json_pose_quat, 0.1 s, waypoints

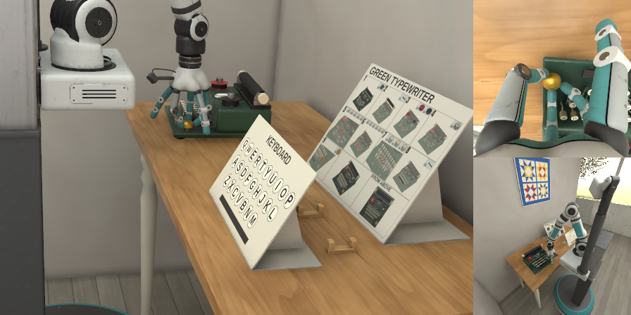R 339 151 47, 0 -1 -100, 81 58 0, 30, tips 0 -22 146, 96 -31 142, 13 19 146, -14 18 146, -95 -31 142. Base. Camera -42 -1616 580, 27 91 -33, 96 -26 7
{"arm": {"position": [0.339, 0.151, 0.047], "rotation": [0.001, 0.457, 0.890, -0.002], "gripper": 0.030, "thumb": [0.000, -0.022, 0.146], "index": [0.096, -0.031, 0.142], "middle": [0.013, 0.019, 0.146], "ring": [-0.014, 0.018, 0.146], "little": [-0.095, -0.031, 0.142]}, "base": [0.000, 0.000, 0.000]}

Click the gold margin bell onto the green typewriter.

{"arm": {"position": [0.340, 0.151, 0.045], "rotation": [0.002, 0.459, 0.889, 0.000], "gripper": 0.015, "thumb": [0.000, -0.013, 0.141], "index": [0.093, -0.030, 0.143], "middle": [0.009, 0.013, 0.143], "ring": [-0.009, 0.013, 0.143], "little": [-0.092, -0.030, 0.144]}}
